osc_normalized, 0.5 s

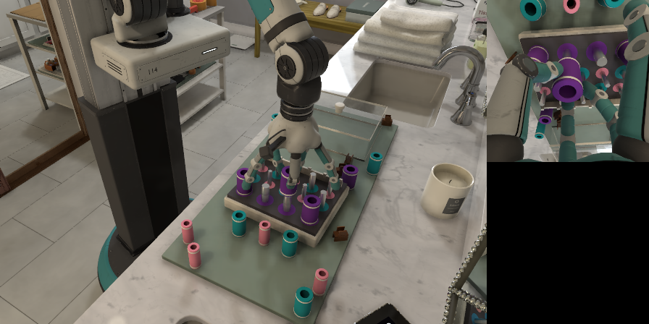R 595 -12 151, 0 0 -100, -73 69 0, 30, tips 0 -23 146, 89 -29 145, 13 18 146, -14 19 147, -89 -29 145. Base. Camera 970 -501 672, -57 54 -62, 69 73 0

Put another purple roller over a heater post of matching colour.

[-0.001, 0.005, -0.110, 0.015, -0.035, -0.001, 0.81, 0.000, 0.000, 0.000, 0.000, 0.000, 0.000, 0.000, 0.000, 0.000, 0.000, 0.000, 0.000, 0.000, 0.000, 0.000, 0.000, 0.000, 0.000]
